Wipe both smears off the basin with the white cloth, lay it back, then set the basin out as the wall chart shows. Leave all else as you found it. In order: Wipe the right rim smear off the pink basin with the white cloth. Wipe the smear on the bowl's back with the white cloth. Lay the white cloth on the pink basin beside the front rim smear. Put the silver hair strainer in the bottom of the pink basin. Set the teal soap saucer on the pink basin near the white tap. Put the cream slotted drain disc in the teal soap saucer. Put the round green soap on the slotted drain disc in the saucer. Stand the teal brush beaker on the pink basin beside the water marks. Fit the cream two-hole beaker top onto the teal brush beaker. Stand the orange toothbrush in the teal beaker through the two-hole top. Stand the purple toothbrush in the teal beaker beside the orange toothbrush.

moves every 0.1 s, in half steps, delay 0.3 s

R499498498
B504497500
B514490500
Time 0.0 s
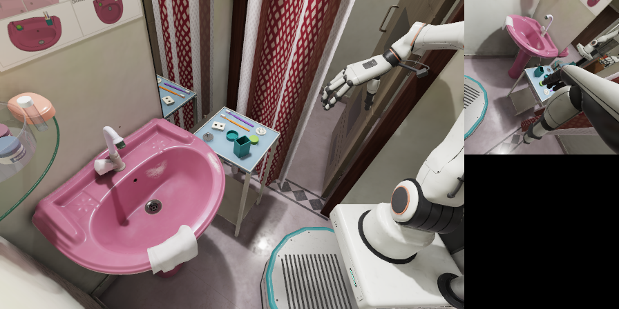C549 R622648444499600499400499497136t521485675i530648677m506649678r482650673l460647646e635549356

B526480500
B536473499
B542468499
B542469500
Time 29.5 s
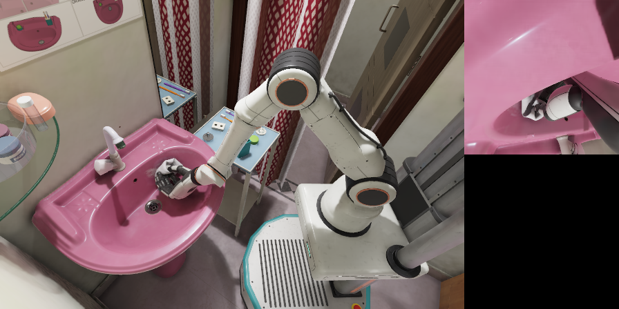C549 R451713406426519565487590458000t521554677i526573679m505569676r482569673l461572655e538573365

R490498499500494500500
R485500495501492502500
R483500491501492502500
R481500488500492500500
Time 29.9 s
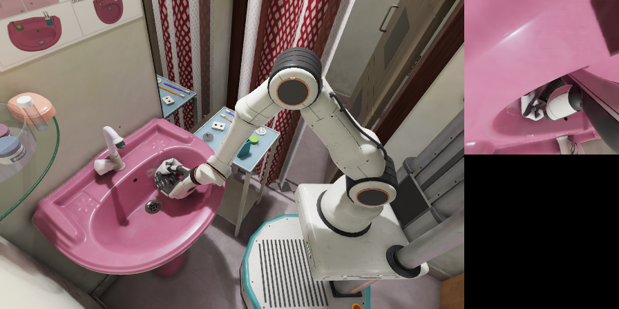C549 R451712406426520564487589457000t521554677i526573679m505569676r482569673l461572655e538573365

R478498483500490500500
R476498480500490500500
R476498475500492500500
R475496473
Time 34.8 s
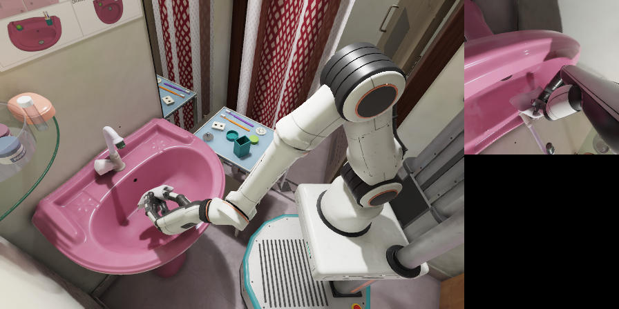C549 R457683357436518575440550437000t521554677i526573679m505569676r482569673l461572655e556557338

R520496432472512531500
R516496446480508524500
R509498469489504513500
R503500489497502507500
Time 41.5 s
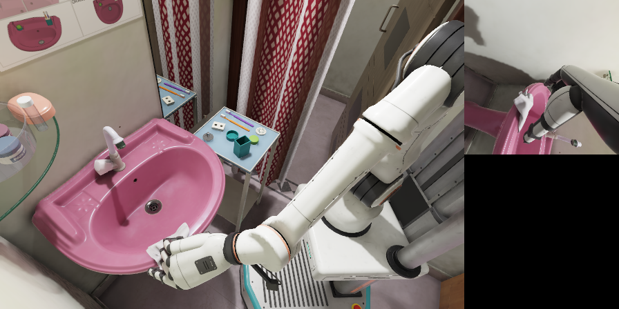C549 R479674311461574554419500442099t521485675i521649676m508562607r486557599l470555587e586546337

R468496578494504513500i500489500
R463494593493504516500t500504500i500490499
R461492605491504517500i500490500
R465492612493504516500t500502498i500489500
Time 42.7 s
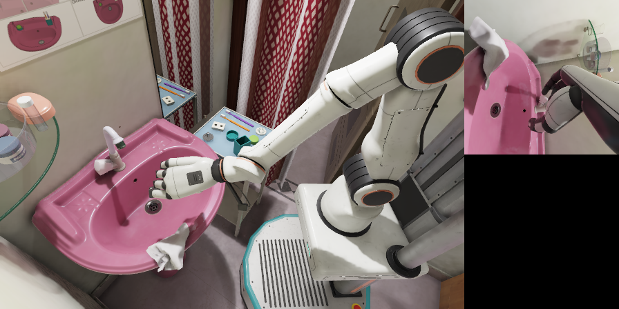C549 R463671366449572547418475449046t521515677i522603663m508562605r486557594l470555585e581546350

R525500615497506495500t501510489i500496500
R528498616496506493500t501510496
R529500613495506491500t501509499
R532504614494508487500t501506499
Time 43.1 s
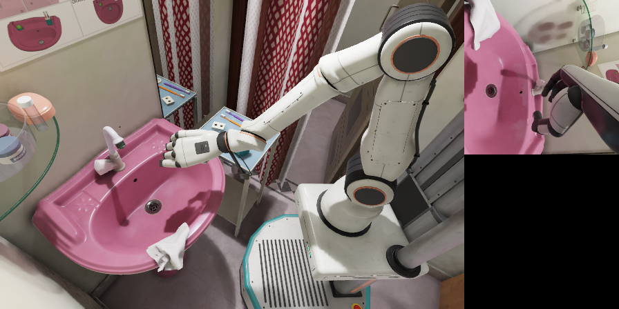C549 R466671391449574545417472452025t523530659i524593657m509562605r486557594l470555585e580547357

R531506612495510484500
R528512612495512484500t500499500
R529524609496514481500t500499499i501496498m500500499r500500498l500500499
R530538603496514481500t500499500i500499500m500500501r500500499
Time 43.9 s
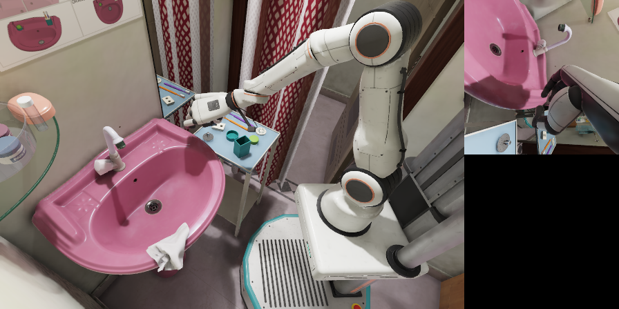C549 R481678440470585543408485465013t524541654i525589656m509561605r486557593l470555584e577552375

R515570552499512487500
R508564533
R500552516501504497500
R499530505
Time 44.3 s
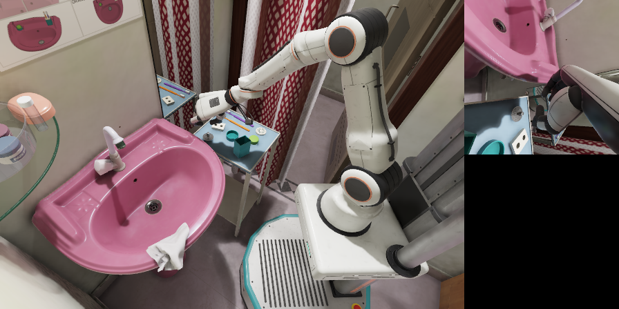C549 R487693459486590541403496476013t524542655i525591656m509562605r486557593l470556584e570560388

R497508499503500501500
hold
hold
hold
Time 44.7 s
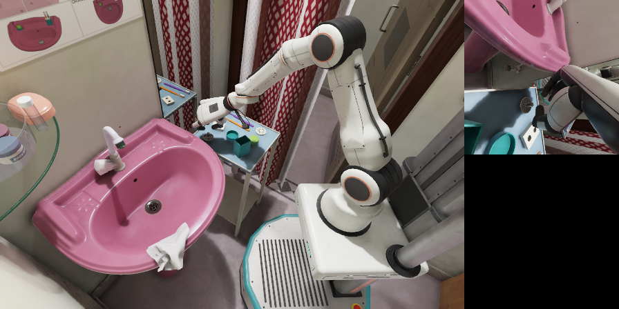C549 R488705464492591540402500480013t524542655i525591656m509562606r486557593l470556584e566567395

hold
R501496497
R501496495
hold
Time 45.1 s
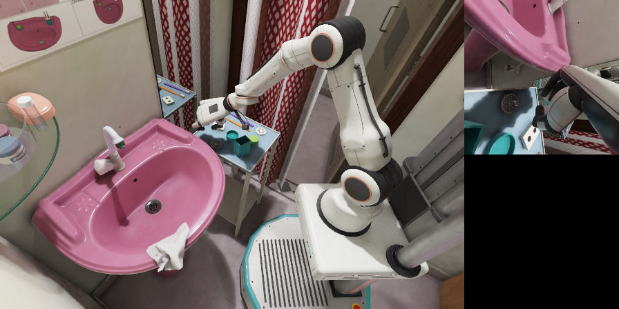C549 R488705464492591541402500479013t524542655i525591656m509562606r486557593l470556584e566567395

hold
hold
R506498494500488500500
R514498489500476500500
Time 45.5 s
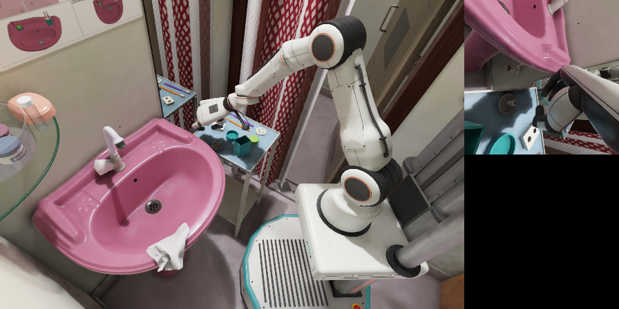C549 R488705464491591541402500479013t524542655i525591656m509562606r486557593l470556584e566566395

R522496487500468500500
R526496484500462500500
R529496482500456500500
R531496479497450499500
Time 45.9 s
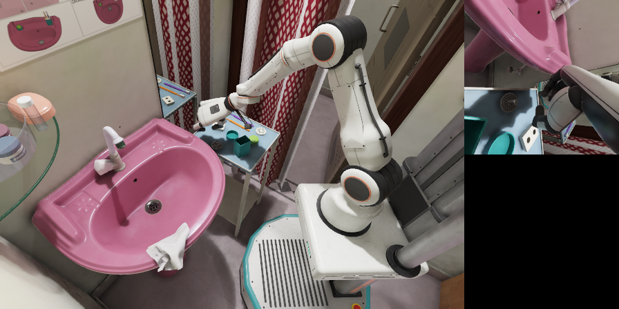C549 R489705463488591541404500471013t524542655i525591656m509562606r486557593l470556584e567566396

R533496480497448499500
R533498480499448498500
R533498480499450498500
R529496482499452498500
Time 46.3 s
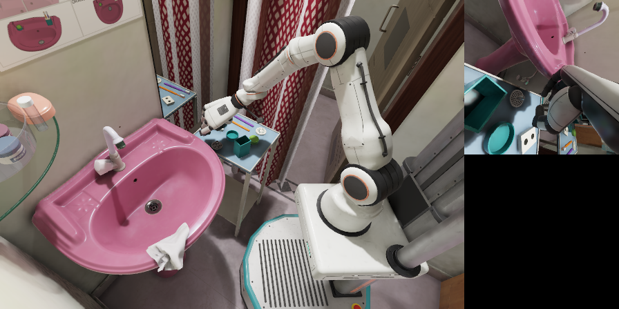C549 R494704458475590535419500442013t524542655i525591656m509562606r486557593l470556584e570568399

R526496484499456498500
R521498485499462498500
R519498489499470498500
R514498492499478498500
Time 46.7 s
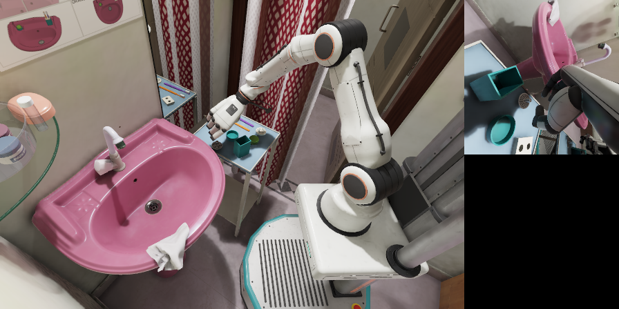C549 R500703454464590524446501416013t524542655i525591656m509562606r486557593l470556584e571571404

R507496496499488498500
hold
hold
R491520501
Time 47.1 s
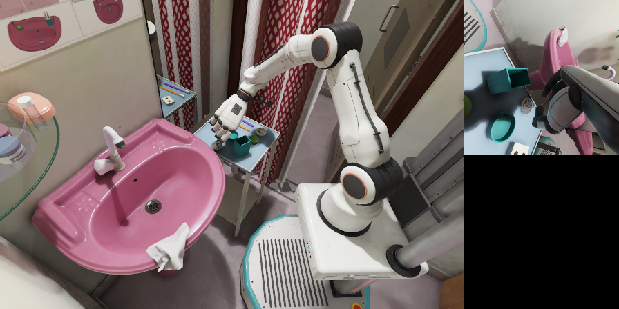C549 R503703451460590514468501405013t524542655i525591656m509562606r486557593l470556584e571574406

R484542505
R480552505
R480548505
R483540503
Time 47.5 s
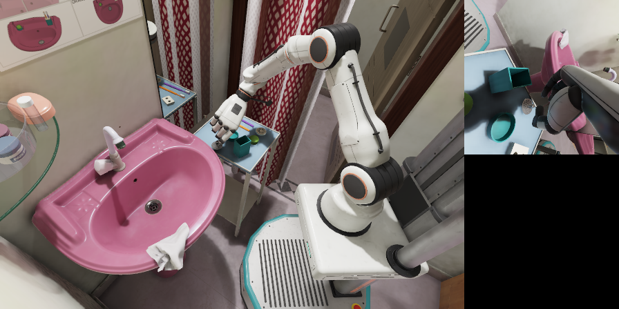C549 R503704451460591513469500405013t524542655i525591656m509562606r486557593l470556584e570575407

R489528502
R494514501
hold
R502498499
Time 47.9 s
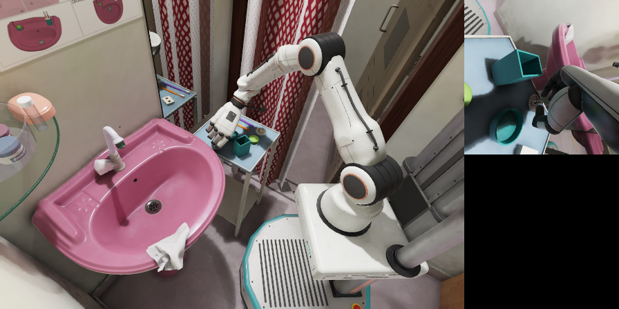C549 R499715453460591513469500405013t524542655i525591656m509562606r486557593l470556584e566583412

R503496498498500501500
R502498499
hold
Rt500503499i500498500
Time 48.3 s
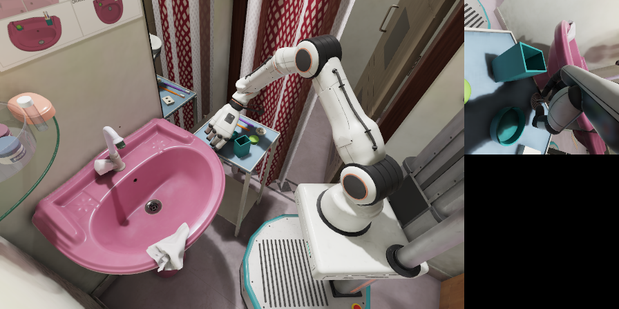C549 R498717453460591513469500405013t524542655i525591656m509562606r486557593l470556584e565585413

Rt500506499i500495500
Rt500505500
Ri500495500
Rt500501500i500495500
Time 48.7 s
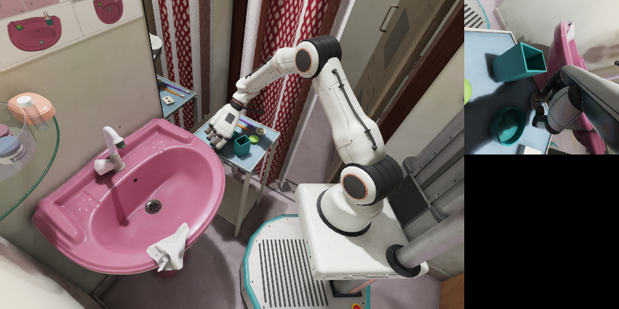C549 R498717453460591512469499405012t524543655i525591656m509562606r486557593l470556584e565585413

Rt500502500i500495500
Rt500503500i501495500
Rt500504500i501495500
Rt500504500i501494500
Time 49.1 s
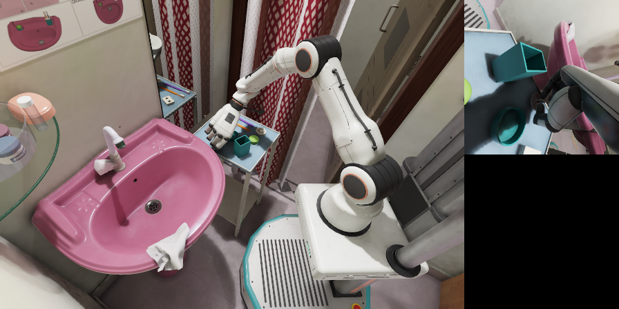C549 R498717453460591512469499405004t524548655i525585657m509562605r486557593l470556584e565585413

Rt500500499i500498498
Rt501502498i500497497m500500497r500500497l500500498
Rt501505497i501495496m500499495r500500496l500500496
Rm500500495r500500496l501501496
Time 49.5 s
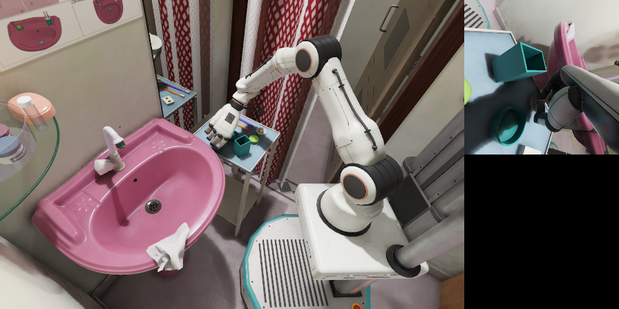C549 R498717453460591512469499405000t524550655i526580658m509562605r486557593l470556584e565585413

Rt501506498i501495498m500500495r500500496l501501496
Rm500500495r500500496l501501497
Rm500500496r500501496l500501497
Rm500500496r500501496l500501497
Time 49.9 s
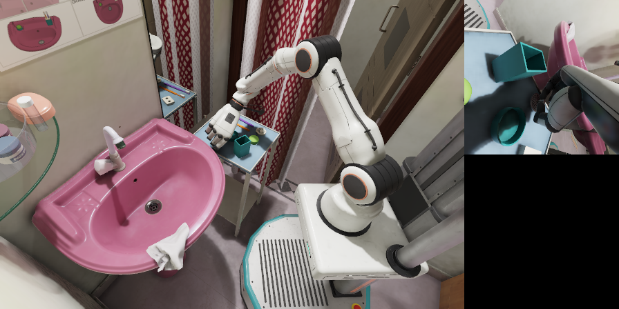C549 R498717453460591512469499405000t524550654i526580656m509561601r486557590l470556581e565585413

R502494499m500500496r499501496l500501497
R502480499m500500496r499501496l500501497
R501462497
R501440495m500502498r500502498l500501498
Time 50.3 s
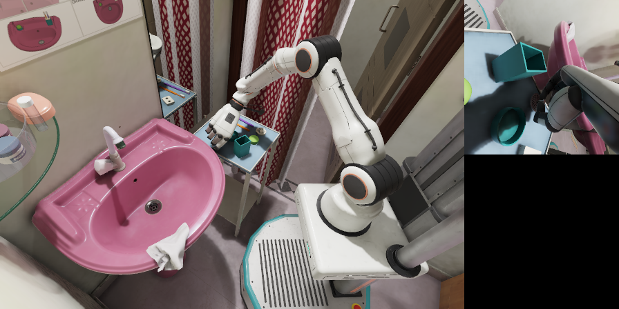C549 R498717453460591512469499405000t525551654i526580657m509562595r486558584l470558576e565585413

R499424487
R483418468500502500500
R464418445m500501499r499502499
R450422430500502500500
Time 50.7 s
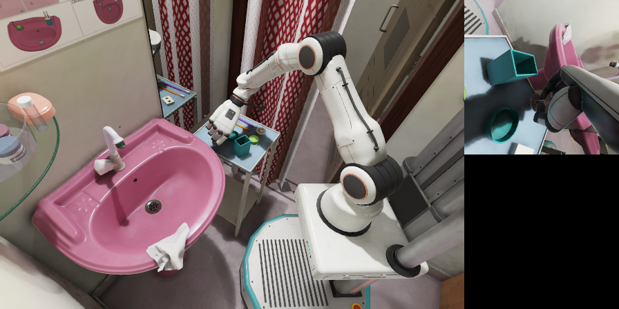C549 R498710453460591513469499405000t525551654i526580657m509562591r486559581l469559573e566580410

R443430422500504500500
R437448414498504501500
R431470409498504501500
R428496408498504501500
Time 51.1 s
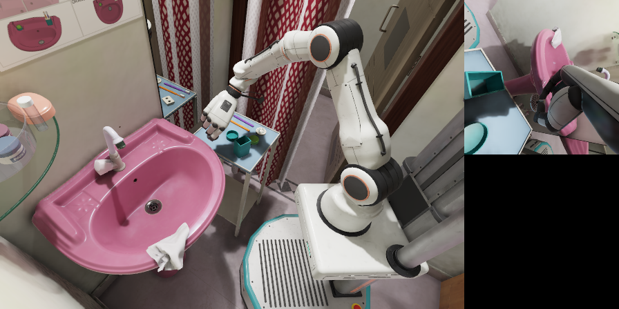C549 R491692443460591514467500405000t525551654i526580657m509564589r485561580l469559572e567568399

R428516408498504501500
R431534409498504501500
R432546410499504503500
R434556414
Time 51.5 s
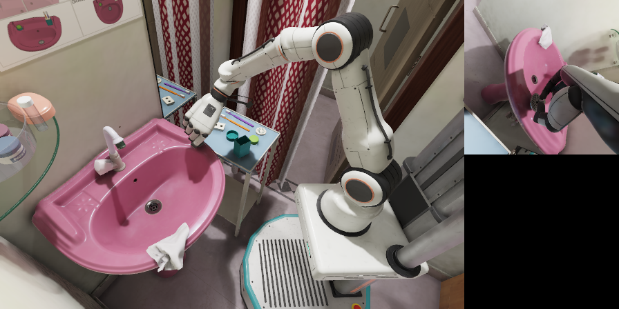C549 R476685424461591516464501407000t525551654i526580657m509564589r485561580l469559572e564562387

R437558419499502503500
R436560422499504503500
R435562420499504503500
R437562419500504504500
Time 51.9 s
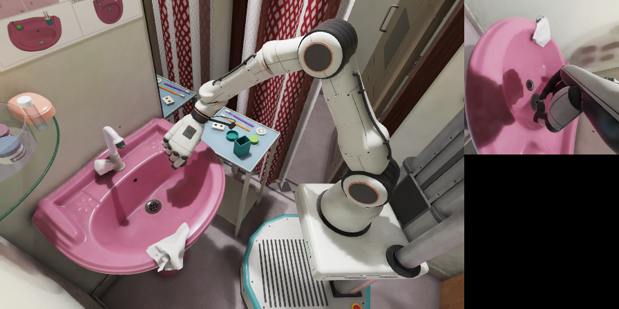C549 R461695405462591516461501408000t525551654i526580657m509564589r485561580l469559572e555565381

R439560422499504505500
R449566439
R463570462499502503500
R479566480
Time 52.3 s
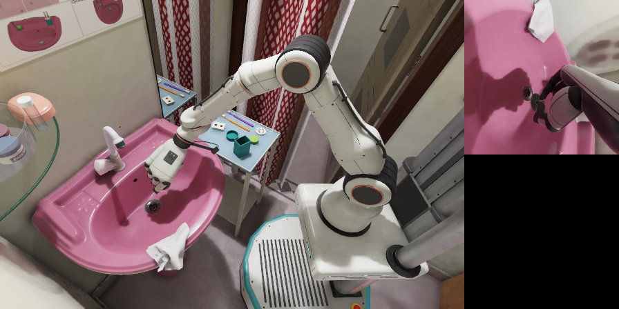C549 R446708388463591518458501409000t525551654i526580657m509564589r485561580l469559572e543572377

R490554495
R498530504
R500510504
hold
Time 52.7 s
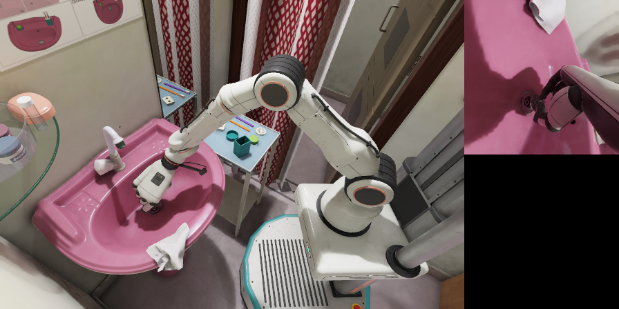C549 R438723378463591518457501410000t525551654i526580657m509564589r485561580l469559572e533583374

hold
hold
hold
hold
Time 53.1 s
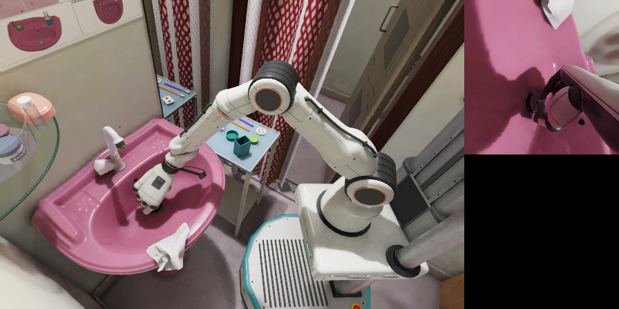C549 R437727378462591518457500410000t525551654i526580657m509564589r485561580l469559572e531586375

R503498501
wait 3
R502500499503500501500
R501502497504500500500
R500504496504500500500
R500504496504500500500
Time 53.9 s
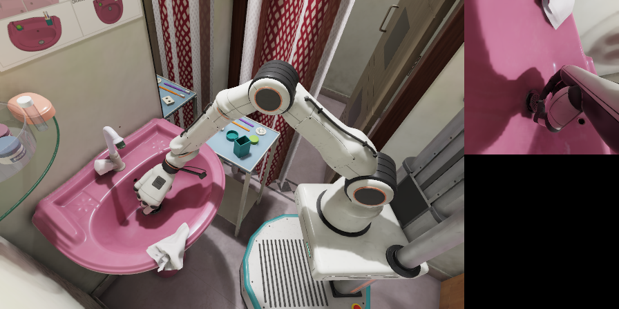C549 R437727379462591518457500410000t525551654i526580657m509564589r485561580l469559572e531586375

R501506495504500500500
R501506497
R502508499
R500510500
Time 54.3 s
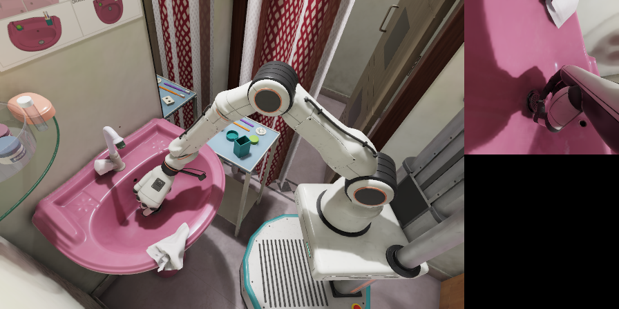C549 R437728378462590521457503410000t525551654i526580657m509564589r485561580l469559572e530586374

R502498499
hold
hold
hold
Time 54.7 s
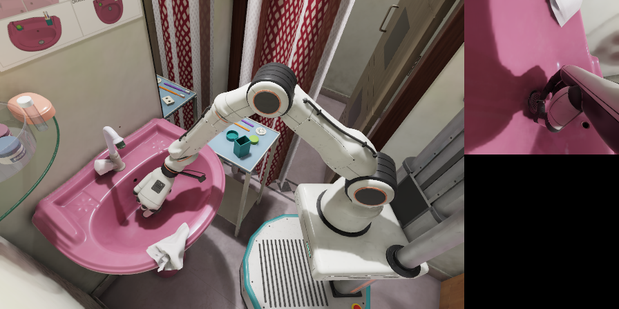C549 R437730378462590522457504410000t525551654i526579656m509564589r485561580l469559572e530587374

hold
hold
hold
Rt500502499i500497499
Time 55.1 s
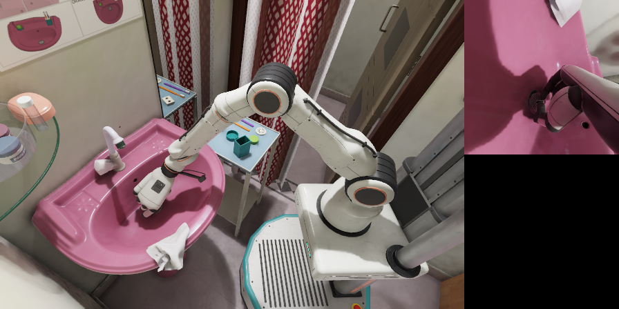C549 R437730378463590522457504410000t525551654i526580656m509564589r485561580l469559572e530587374

Rt500499500i500501500
hold
Rt500499500i500502500
Rt500498500i500502500
Rt500496500i499503500
Rt500494500i499506500m500498506r500500504l500499502
Rt500497500m500497510r500499506l501497507
Rm500498511r501495507l501498505
Ri500501500m500500509r500497507l502497505
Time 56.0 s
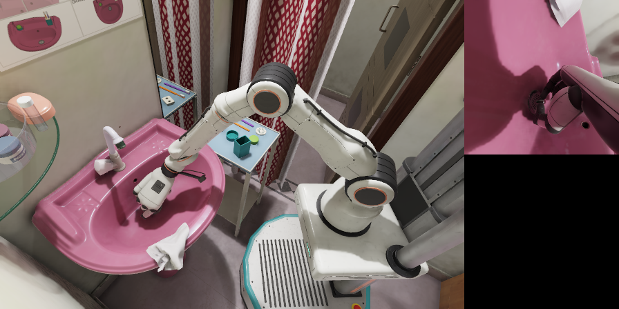C549 R437730378463590522457504410006t524546654i525584657m509564589r485561580l469559572e530586374

Rm500500503r500501505l501498504
Rm500501503r500501505l501498504
Rl500500503
hold
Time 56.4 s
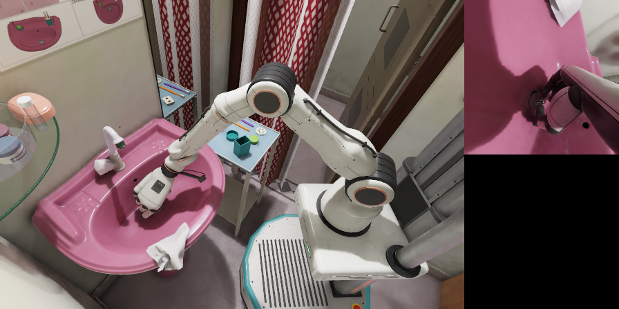C549 R437730378463590522457504410009t524544654i525588657m509561603r486557589l470555580e530587374

Rr500499501l500501502
R503482498r500499501
R507456496
R510438494
R513436494m500500501
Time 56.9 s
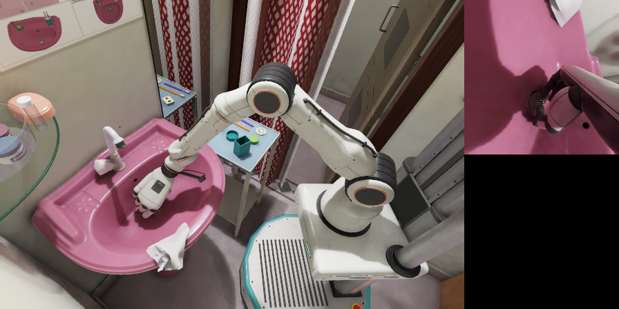C549 R437730378463590522457504410010t524544654i525588657m509562605r486558593l469555584e530586374

R510452497
hold
R502496499
hold
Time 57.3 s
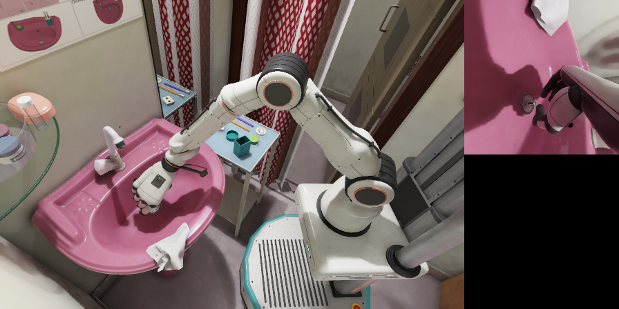C549 R438719377462590522457504410010t524544654i525588657m509562605r486557594l469555585e535578372

hold
Rt500499502i499503503
Rt500489512i497516515
Rt500472521i496538521
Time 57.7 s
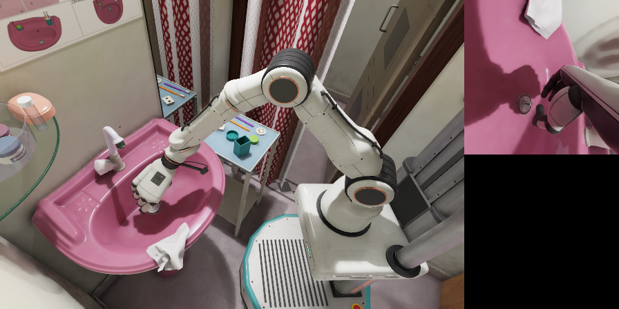C549 R439716377462590522457504410010t524544654i525588657m509562605r486557594l469555585e536577371

Rt500456519i497549513
Rt500460508i500533503
Rt497472499
Ri501507499
Rt498493498
